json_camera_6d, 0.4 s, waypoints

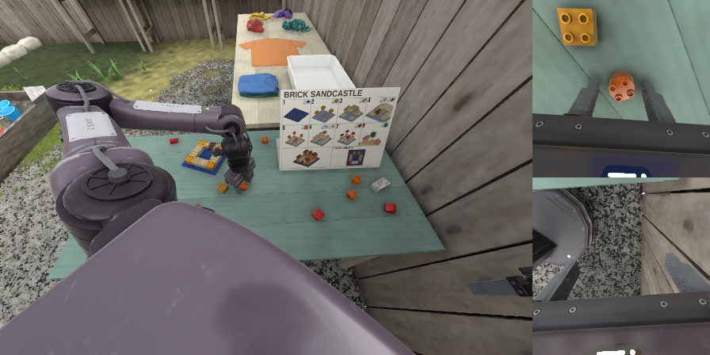R 439 194 320, 0 57 83, 100 -8 6, 110. L -87 30 678, 0 57 82, 54 -69 48, 54. Base. Head 39 55. Camera 597, 0 -57 -82
{"right": {"position": [0.439, 0.194, 0.320], "rotation": [-0.097, -0.821, 0.562, 0.995, -0.079, 0.056], "gripper": 0.110}, "left": {"position": [-0.087, 0.030, 0.678], "rotation": [-0.839, -0.447, 0.310, 0.545, -0.691, 0.475], "gripper": 0.054}, "base": [0.000, 0.000, 0.000], "head": [0.684, 0.967]}

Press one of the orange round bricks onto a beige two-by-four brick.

{"right": {"position": [0.439, 0.194, 0.320], "rotation": [-0.097, -0.821, 0.562, 0.995, -0.079, 0.056], "gripper": 0.110}, "left": {"position": [-0.086, 0.030, 0.680], "rotation": [-0.839, -0.447, 0.311, 0.544, -0.691, 0.475], "gripper": 0.014}, "base": [0.000, 0.000, 0.000], "head": [0.682, 0.967]}
